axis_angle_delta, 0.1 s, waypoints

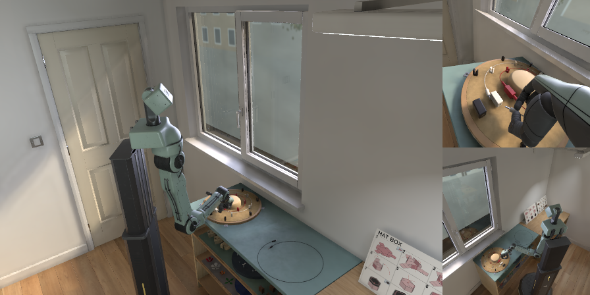R 268 473 56, -24 7 -97, 42 91 -4, 0, tips 22 44 129, 25 65 131, 8 54 76, -13 52 67. Base. Camera 434 -1442 1381, -7 91 -41, 100 5 -6

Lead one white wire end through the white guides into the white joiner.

position: 0.0 0.0 -0.2; gripper: 0.0; thumb: 0.2 1.5 -0.8; index: 0.3 -1.6 -1.0; middle: 0.0 0.0 0.1; ring: 0.0 0.0 0.0
base: 0.0 0.0 0.1
